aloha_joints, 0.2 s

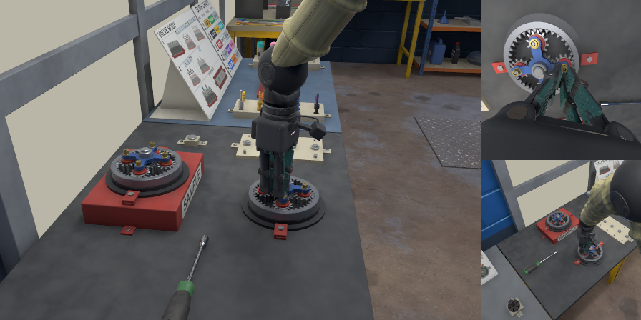R joints 150 -13 -9 118 28 -35 164, 651 -215 72, 2 1 -100, 16 99 1, 9. Torso joints 561. Base. Camera 456 475 509, 32 -82 -47, -93 -36 0
[2.620, -0.229, -0.149, 2.061, 0.497, -0.617, 2.871, 0.08, 0.561, 0.000, 0.000, 0.000]

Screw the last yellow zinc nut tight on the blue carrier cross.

[2.620, -0.240, -0.155, 2.057, 0.490, -0.635, 2.876, 0.00, 0.561, 0.000, 0.000, 0.000]
